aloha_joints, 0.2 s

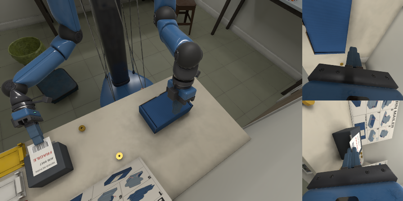R joints 61 0 86 68 -62 7, 458 -523 882, 93 1 -36, 36 0 93, 3. L joints -23 30 80 1 -91 -64, 629 -22 956, 29 -15 -94, 96 7 29, 0. Torso joints 720. Base. Camera 773 -260 1453, -40 30 -87, 51 86 6
[-0.401, 0.527, 1.405, 0.021, -1.596, -1.117, 0.00, 1.067, 0.004, 1.500, 1.184, -1.085, 0.126, 0.03, 0.720, 0.000, 0.000, 0.000]

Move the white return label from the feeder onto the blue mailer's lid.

[-0.404, 0.533, 1.393, 0.019, -1.592, -1.115, 0.02, 1.065, 0.011, 1.483, 1.178, -1.080, 0.124, 0.00, 0.720, 0.000, 0.000, 0.000]
